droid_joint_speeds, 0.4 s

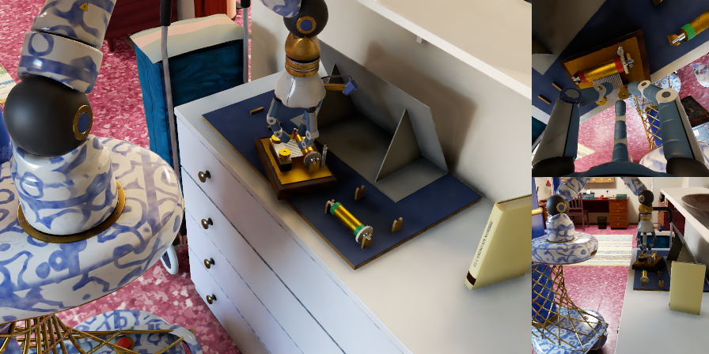R joints -59 43 -50 110 45 48 121, 469 157 112, 1 1 -100, -72 -70 -1, 25, tips 0 -21 146, 18 10 146, -18 10 146. Torso joints 442. Base. Camera 175 -707 801, 20 73 -66, 97 -24 3

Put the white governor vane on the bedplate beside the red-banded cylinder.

[-0.23, -0.05, 0.25, -0.10, -0.24, -0.15, -0.50, 0.83, 0.000, -0.006, 0.005, 0.009, 0.004, 0.005, -0.009, 0.006, 0.006, 0.000, 0.000, 0.000, 0.000]
